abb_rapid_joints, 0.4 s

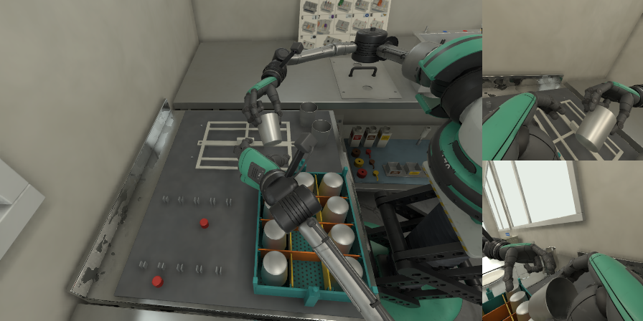R joints 83 67 -69 98 151 -44 -18, 540 -128 196, -23 82 -52, 83 45 34, 51, tips 15 12 124, 24 77 126, 7 78 125, -10 42 56, -22 41 51. L joints 82 49 -64 106 102 -37 43, 538 -13 196, -24 -82 -52, -94 33 -10, 80, tips 15 1 125, 24 -94 126, 6 -94 126, -10 -40 66, -21 -39 60. Torso joints 176. Base. Camera 533 397 624, 11 -66 -74, -99 -9 -7
T_ROB_R: MoveAbsJ [83.1,66.6,-69.3,98.3,150.7,-44.0,-17.6], vmax, fine, tool0;
T_ROB_R: g_MoveTo 50.8;
T_ROB_R: Set_thumb [15.3,11.9,124.4];
T_ROB_R: Set_index [24.1,77.5,125.6];
T_ROB_R: Set_middle [6.6,77.9,125.2];
T_ROB_R: Set_ring [-9.7,41.8,56.5];
T_ROB_R: Set_little [-21.8,41.3,51.5];
T_ROB_L: MoveAbsJ [82.2,49.5,-64.5,106.2,101.6,-36.5,42.9], vmax, fine, tool0;
T_ROB_L: g_MoveTo 80.4;
T_ROB_L: Set_thumb [15.0,1.3,124.6];
T_ROB_L: Set_index [23.7,-93.9,125.6];
T_ROB_L: Set_middle [6.3,-94.3,125.7];
T_ROB_L: Set_ring [-9.8,-40.2,65.7];
T_ROB_L: Set_little [-21.0,-39.1,60.0];
Set_torso [176.1];
Set_base [0.0,0.0,0.0];

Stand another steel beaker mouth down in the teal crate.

T_ROB_R: MoveAbsJ [70.8,57.9,-55.6,92.3,153.0,-32.7,-3.8], vmax, fine, tool0;
T_ROB_R: g_MoveTo 35.8;
T_ROB_R: Set_thumb [16.7,34.2,121.2];
T_ROB_R: Set_index [22.5,66.1,123.3];
T_ROB_R: Set_middle [6.4,65.0,122.1];
T_ROB_R: Set_ring [-10.7,42.6,55.6];
T_ROB_R: Set_little [-21.6,41.7,51.0];
T_ROB_L: MoveAbsJ [80.7,45.7,-64.5,98.2,102.8,-24.3,60.8], vmax, fine, tool0;
T_ROB_L: Set_thumb [15.1,1.2,124.6];
T_ROB_L: Set_index [23.6,-94.1,125.6];
T_ROB_L: Set_middle [6.3,-94.5,125.7];
T_ROB_L: Set_ring [-9.9,-40.2,65.2];
T_ROB_L: Set_little [-20.6,-39.1,60.0];
Set_base [0.1,0.0,0.0];
